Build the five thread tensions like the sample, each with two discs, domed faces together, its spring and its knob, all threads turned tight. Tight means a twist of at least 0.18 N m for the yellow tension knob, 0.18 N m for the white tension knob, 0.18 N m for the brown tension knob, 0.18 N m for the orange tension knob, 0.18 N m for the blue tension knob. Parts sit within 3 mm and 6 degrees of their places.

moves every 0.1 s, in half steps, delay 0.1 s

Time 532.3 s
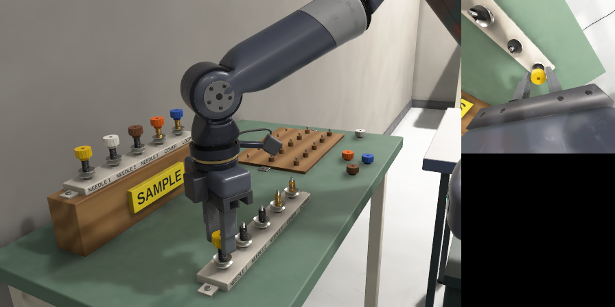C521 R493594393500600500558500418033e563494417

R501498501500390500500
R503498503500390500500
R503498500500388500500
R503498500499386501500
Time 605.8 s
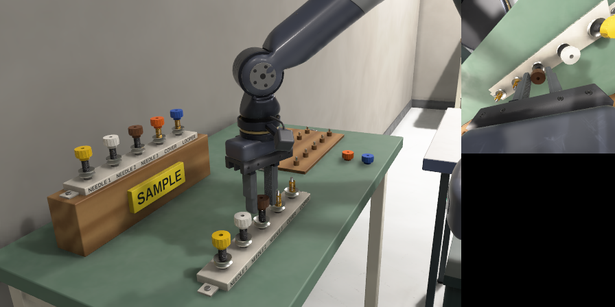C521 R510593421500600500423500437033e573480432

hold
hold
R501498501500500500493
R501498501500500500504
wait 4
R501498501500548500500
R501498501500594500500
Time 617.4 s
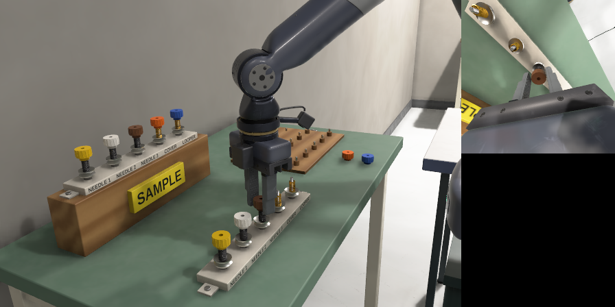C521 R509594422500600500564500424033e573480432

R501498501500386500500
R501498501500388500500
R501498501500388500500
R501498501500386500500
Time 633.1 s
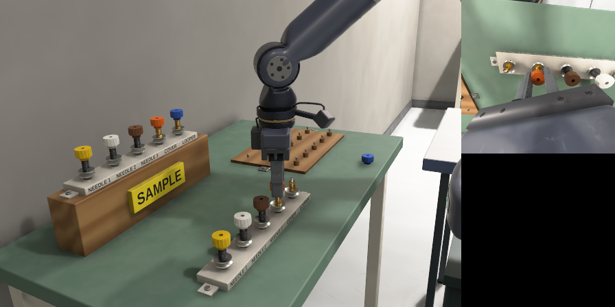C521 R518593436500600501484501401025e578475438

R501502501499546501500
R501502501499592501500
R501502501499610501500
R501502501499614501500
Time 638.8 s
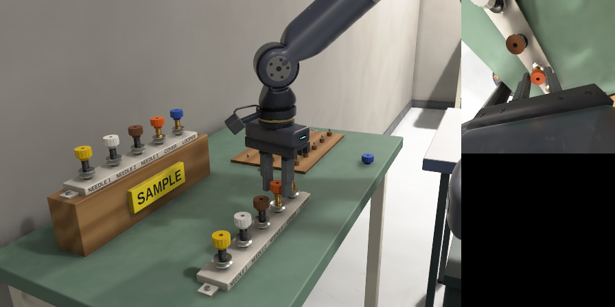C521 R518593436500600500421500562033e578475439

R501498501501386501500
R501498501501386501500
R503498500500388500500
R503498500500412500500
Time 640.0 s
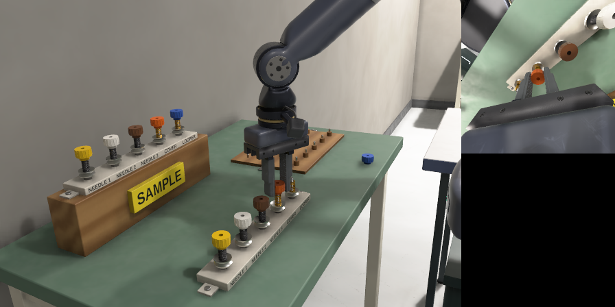C521 R518593436500600500416500446025e578475439

R501498501501500501493
R501498501501500501504
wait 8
R501498501499546501500
R501498501499592501500
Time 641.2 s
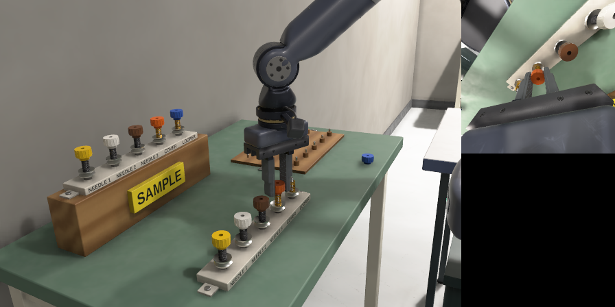C521 R518593436500600501414501449025e578475438

R501498501499612501500
R501498501499612501500
R501498501499612501500
R501498501499612501500
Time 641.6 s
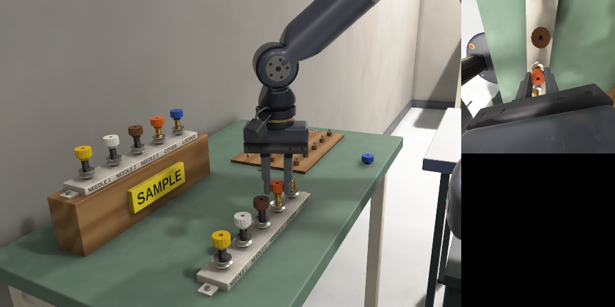C521 R518593436501600500404501528025e578475439

R501498501501612501500
R501498501500612500500
R501498501499612501500
R501498501501614501500
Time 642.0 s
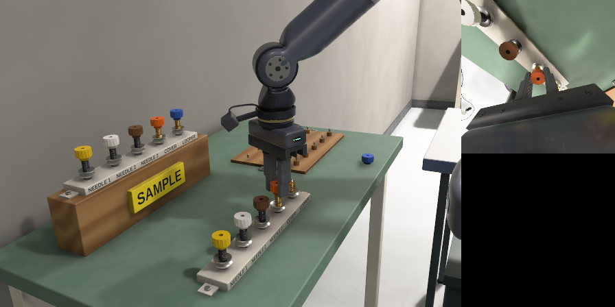C521 R518593436501600500457500590025e578475439

R501498501500612500500
R501498501499612501500
R501498501499612501500
R501498501500612500500
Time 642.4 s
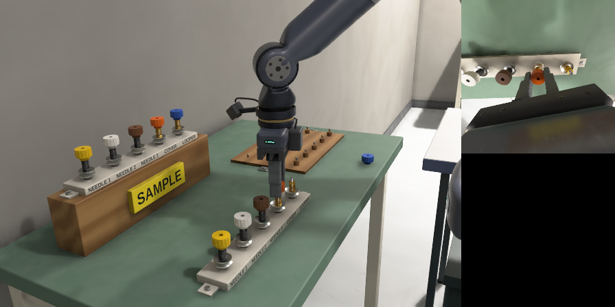C521 R518593436501600500538500593025e578475439

R501498501500612500500
R501498501499614501500
R501498501499612501500
R501498501500612500500
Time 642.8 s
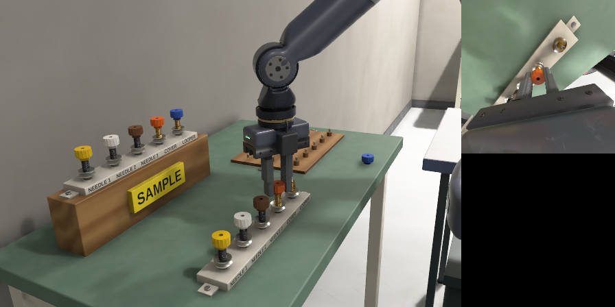C521 R518593436501600500594500534025e578475439

R501498501501614501500
R501498501501614501500
R501498501499614501500
R501498501499612501500
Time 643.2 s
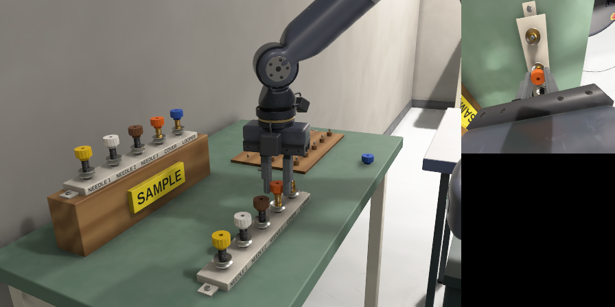C521 R518593436500600500588500453025e578475439

R501498501500612500500
R501498501500604500500
R501498501500568500500
hold
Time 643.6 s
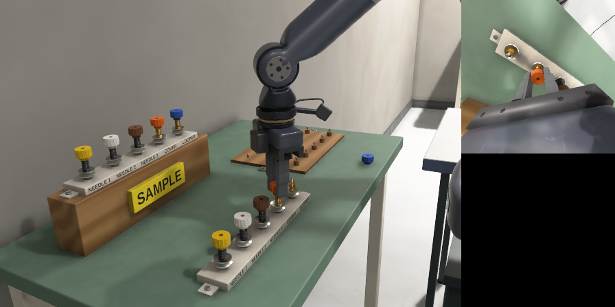C521 R518593436500600500530500405025e578475439

R501498501500504500500
hold
R501498501500500500510
R501498501500500500508
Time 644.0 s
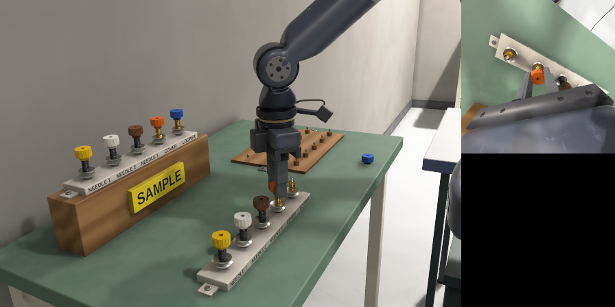C521 R518593436500600500526500403025e578475439

hold
hold
R503498503500492500500
R503498503500454500500
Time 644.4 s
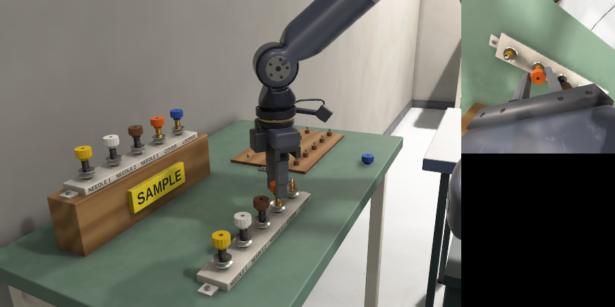C521 R518593436500600500526500404033e578475439

R501498501500412500500
R503500500500392500500
R503500500500388500500
R501498501500386500500
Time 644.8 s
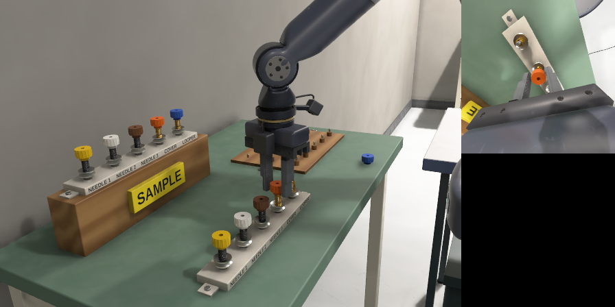C521 R518593436500600500578500438033e578475439

R501498501500386500500
R501498501500386500500
R503498500500388500500
R503498500500388500500
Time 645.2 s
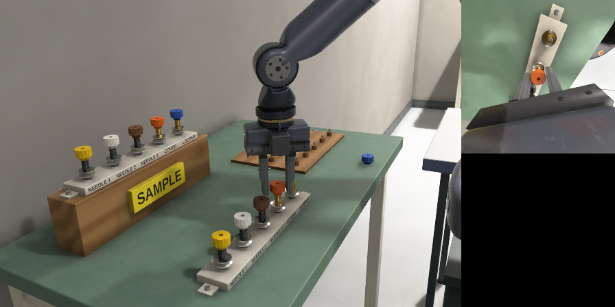C521 R518593436500600500598500518033e578475439

R501500501500388500500
R501500501500386500500
R501498501500388500500
R504498501500388500500
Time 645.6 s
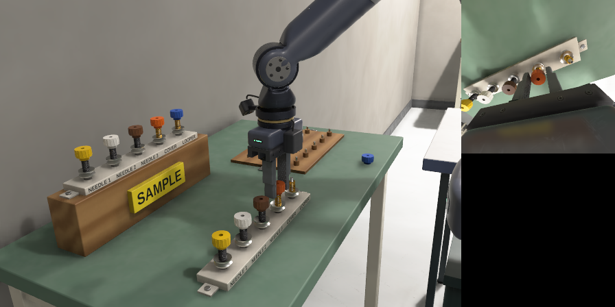C521 R518593436500600500553500585033e578475439

R501498501500388500500
R501498501500386500500
R501498501500386500500
R504498501500388500500
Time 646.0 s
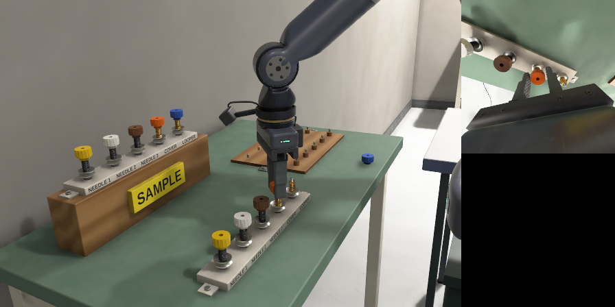C521 R518593436500600500473500596033e578475439

R501500501500388500500
R501500501500386500500
R501498501501386501500
R503498500501388501500
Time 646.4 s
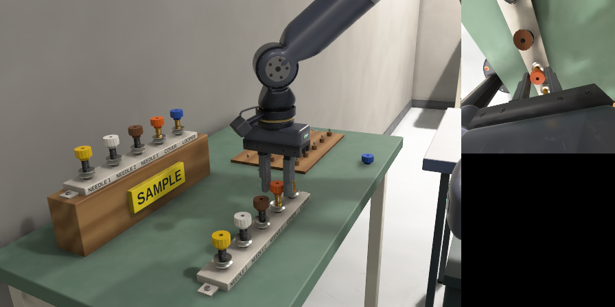C521 R518593436500600500410500544033e578475439

R503498500500388500500
R501498501501388499500
R501498501500394500500
R501500501500434500500
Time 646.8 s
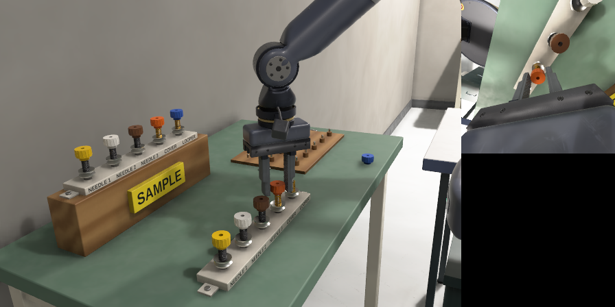C521 R518593436500600500407500463033e578475439

hold
hold
R503498500500500500486
hold
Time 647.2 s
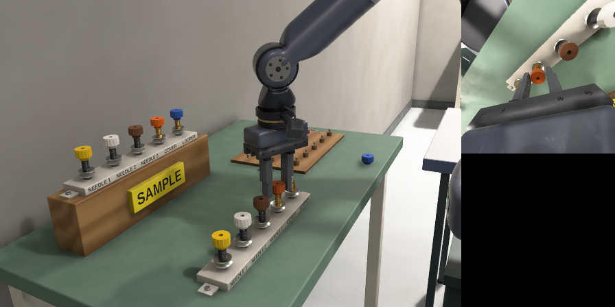C521 R518593436500600500416500446033e578475439

hold
hold
hold
R501498501499500501493
R501498501499500501504
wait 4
R501498501500546500500
R501498501500594500500
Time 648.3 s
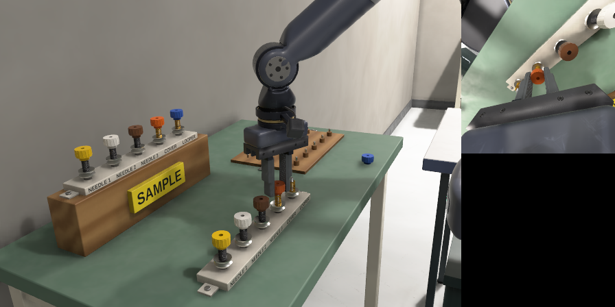C521 R518593436500600500416500446025e578475439

R501498501501612501500
R501498501501612501500
R501498501499612501500
R501498501499612501500
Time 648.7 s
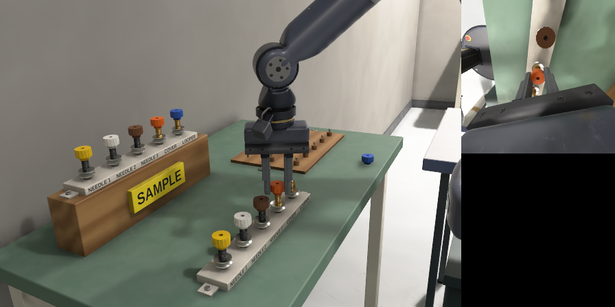C521 R518593436501600500402501518025e578475439

R501498501499612501500
R501498501500612500500
R501498501500612500500
R501498501500612500500
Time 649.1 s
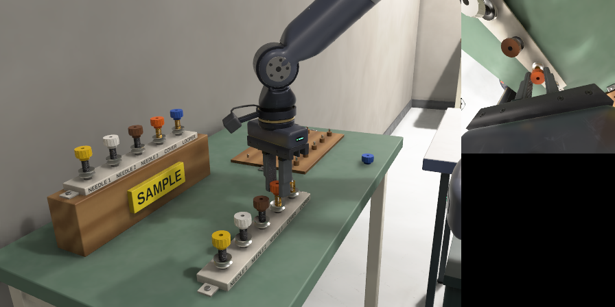C521 R518594436501600500448500585025e578475439

R500498503500612500500
R500498503500612500500
R500498503501614501500
R500498503501612501500
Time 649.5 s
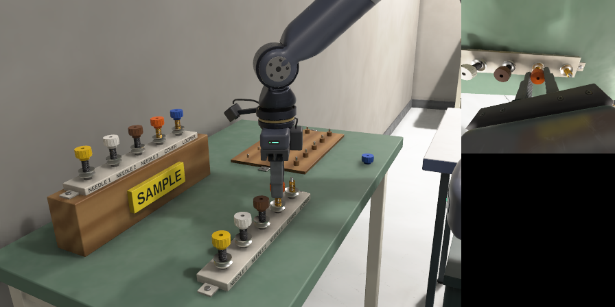C521 R518594436501600500528500596025e578475439

R500498503500612500500
R500498503500614500500
R500498503500612500500
R502498504500612500500
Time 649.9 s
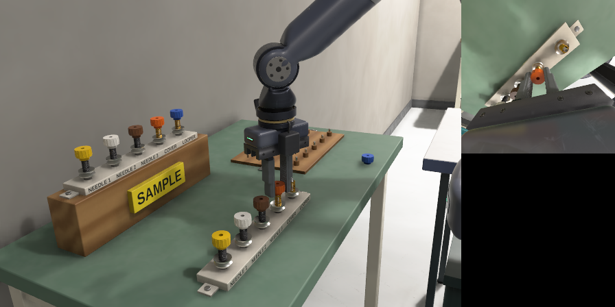C521 R518594435500600500590500543025e578475439

R502498504500612500500
R502498504500614500500
R502498504500614500500
R502498504500612500500
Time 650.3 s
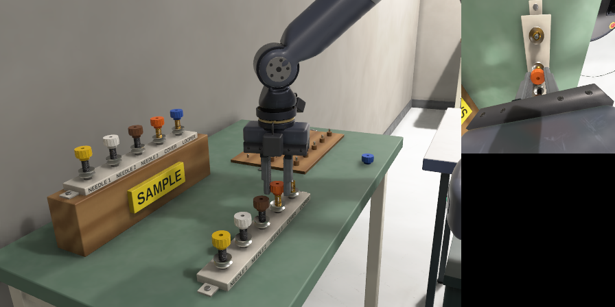C521 R518594435500600500593500462025e578475439

R503498503500612500500
R503498503500606500500
R503498503500568500500
hold
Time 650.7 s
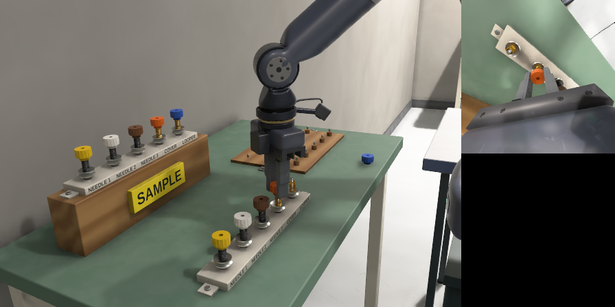C521 R518594436500600500536500407025e578475439

hold
hold
R503498503500500500510
R503498503500500500508
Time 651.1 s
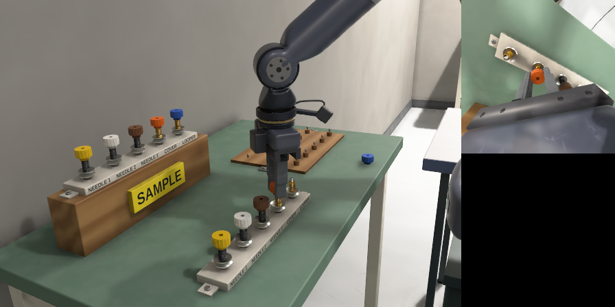C521 R518594436500600500526500403025e578475439

hold
hold
R503498500500474500500
R503498500500430500500
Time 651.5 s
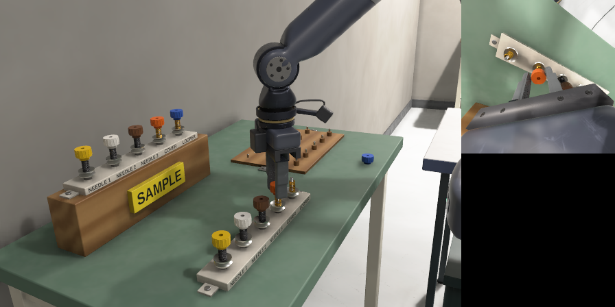C521 R518594436500600500525500403033e578475439

R501498501500398500500
R501500501500390500500
R501500501500388500500
R503498500500388500500
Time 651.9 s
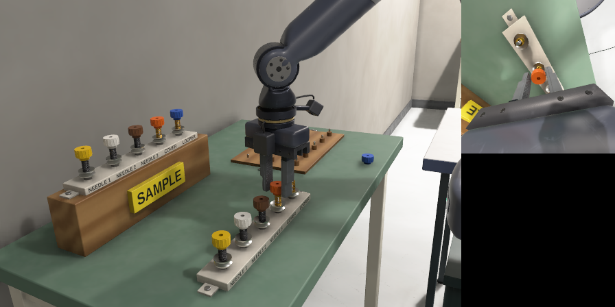C521 R518594436500600500579500438033e578475439

R504498501500388500500
R503498503500386500500
R501498501500388500500
R501498501500388500500
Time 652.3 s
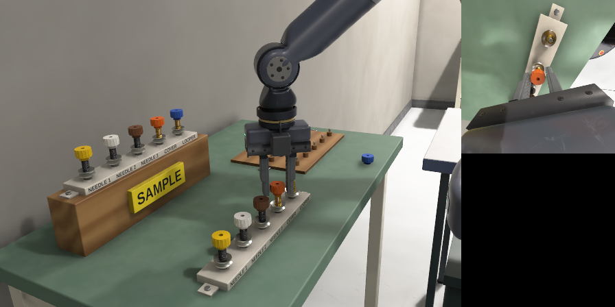C521 R518594436500600500598500518033e578475439

R503500500500388500500
R501500501500388500500
R501498501500388500500
R501498501500388500500
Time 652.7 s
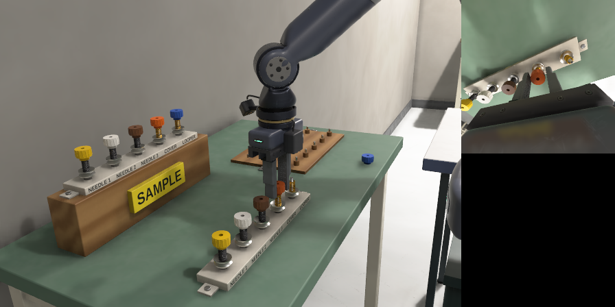C521 R518594436500600500553500585033e578475439

R503498500501388501500
R503498500501388501500
R501498501501388499500
R501498501501388499500
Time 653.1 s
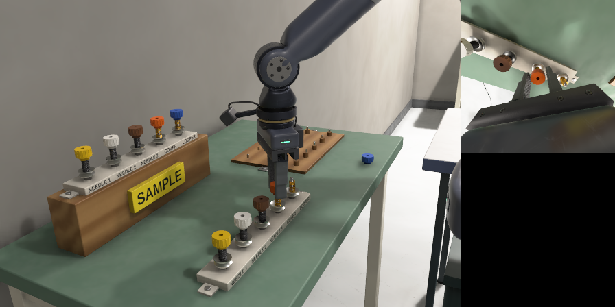C521 R518594436500600500473500596033e578475439

R501500501500388500500
R501500501500388500500
R503498503500388500500
R503498500500388500500
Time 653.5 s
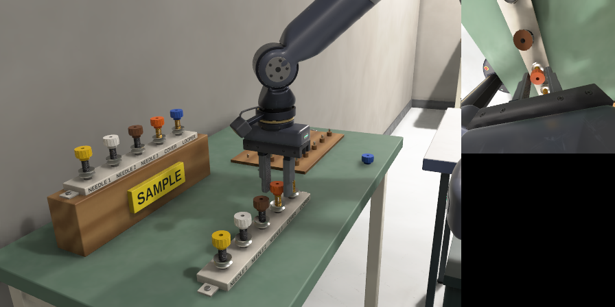C521 R518594436500600500410500544033e578475439

R503498500500388500500
R501498501500388500500
R501498501500412500500
R501500501500458500500
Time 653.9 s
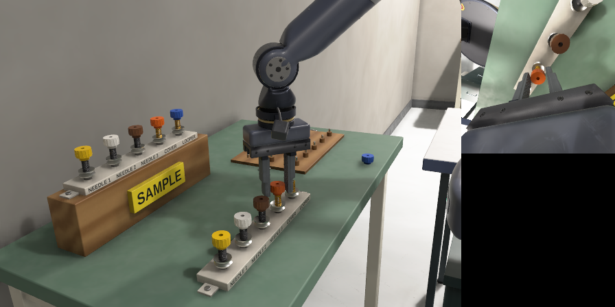C521 R518594436500600500407501463033e578475439

hold
hold
R501498501499500501486
hold
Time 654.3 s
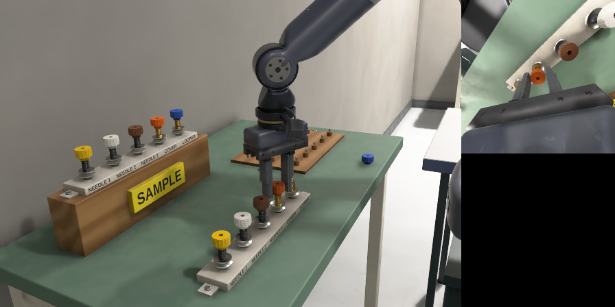C521 R518594436501600500416501446033e578475439

hold
R503498500
hold
R503498500501500501493
R503498500501500501504
R503498500500500500500
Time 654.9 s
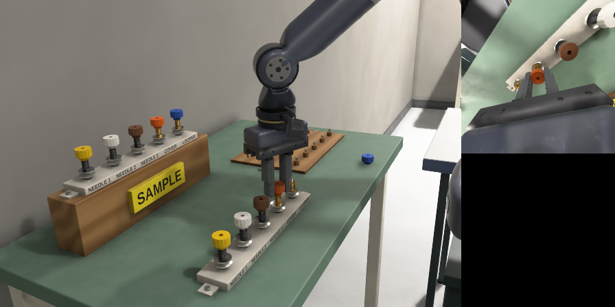C521 R518594436500600500416500446025e578475439

hold
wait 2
R503498500500546500500
R503498500500594500500
R503498500500612500500
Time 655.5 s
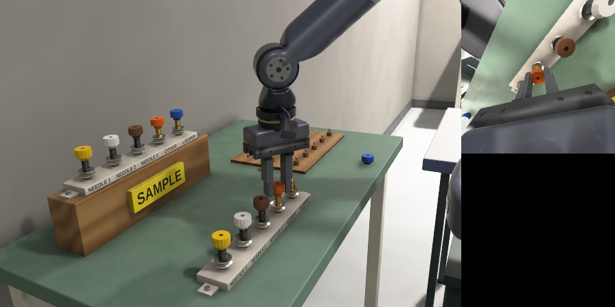C521 R518594436500600500406500466025e578475439

R503498500500614500500
R501498501499612501500
R501498501499614501500
R500498500499614501500
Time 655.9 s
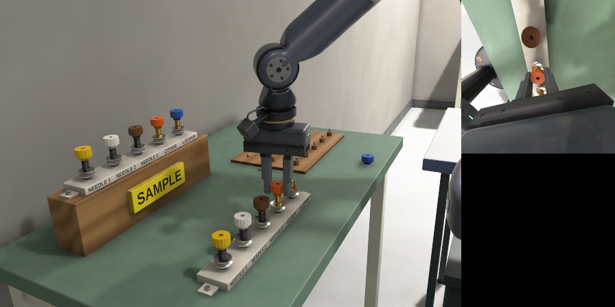C521 R518594436500600500412500547025e578475439

R500498500499614501500
R500498500499612501500
R500498500499612501500
R499498501499612501500
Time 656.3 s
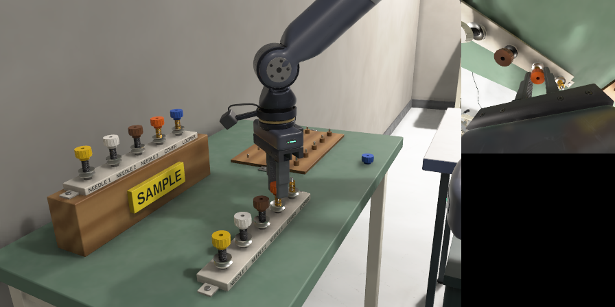C521 R518594436501600500476500597025e578475439

R499498501499612501500
R500498503499612501500
R500498503499614501500
R500498503500614503500
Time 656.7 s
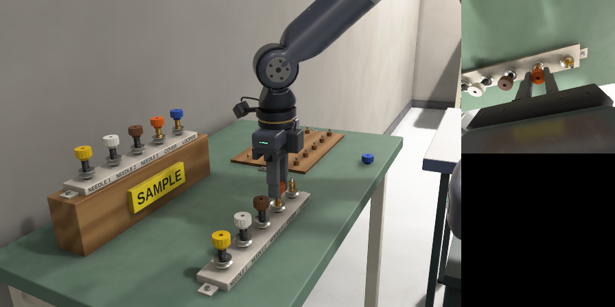C521 R518594435501600500556499583025e578475439

R500498503500612503500
R500498503500612503500
R502498504499612501500
R502498504499612501500
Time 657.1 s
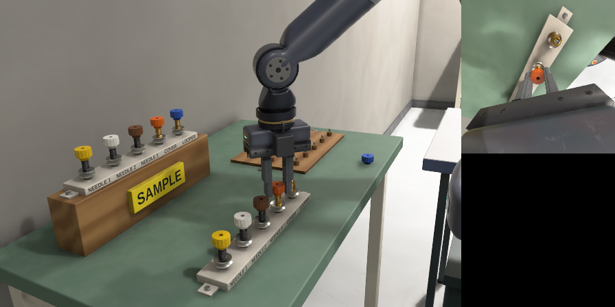C521 R518594435501600500599499513025e578475439

R502498504501612501500
R502498504501612501500
R502498504500614500500
R502498504500612500500
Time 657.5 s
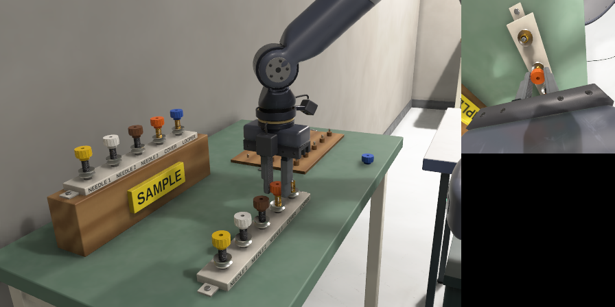C521 R518594435500600499576500435025e578475439

R504498504500604500500
R503498503500566500500
R503498503500524500500
hold
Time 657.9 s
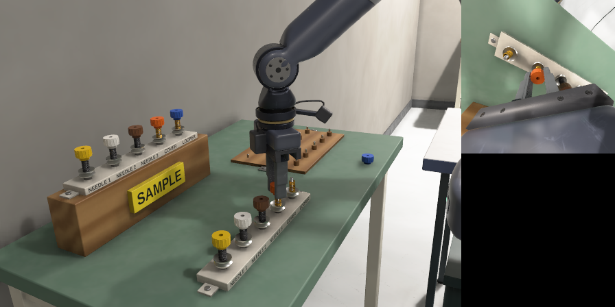C521 R518594435500600500526500404025e578475439

hold
R503498503500500500510
R503498503500500500508
hold
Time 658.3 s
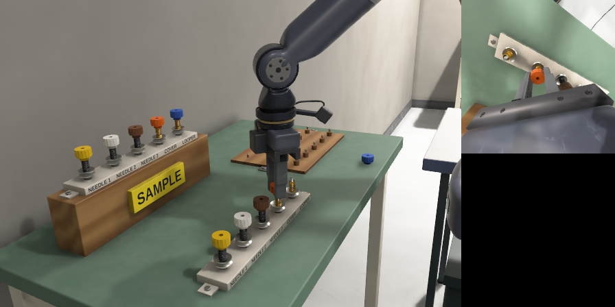C521 R518594436500600500525500403030e578475439

hold
R503498500500492500500
R504498501500452500500
R503498503500412500500
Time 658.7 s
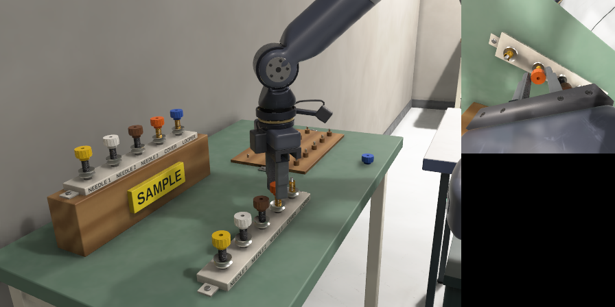C521 R518594436500600500531500405033e578475439

R501500501500392500500
R501500501500388500500
R503498500500386500500
R501498501500386500500
